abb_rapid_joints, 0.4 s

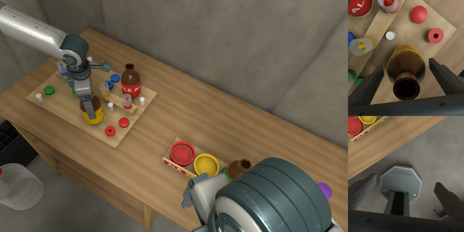R joints 104 18 -80 117 -72 96 -79, 442 -4 389, 0 0 -100, 0 -100 0, 128. L joints 65 102 -94 125 77 -64 20, 306 566 103, 0 0 -100, -10 -99 0, 100. Torso joints 802. Base. Camera 334 -6 848, 28 48 -83, 92 -37 10
T_ROB_R: MoveAbsJ [103.9,17.8,-80.2,117.0,-71.8,96.1,-78.6], vmax, fine, tool0;
T_ROB_R: g_MoveTo 128.0;
T_ROB_L: MoveAbsJ [64.6,101.6,-93.6,124.6,77.1,-63.7,19.9], vmax, fine, tool0;
T_ROB_L: g_MoveTo 99.9;
Set_torso [802.1];
Set_base [0.0,0.0,0.0];

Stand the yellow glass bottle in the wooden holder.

T_ROB_L: MoveAbsJ [63.7,100.9,-94.7,124.0,75.7,-62.0,20.6], vmax, fine, tool0;
Set_base [-0.2,0.0,0.0];
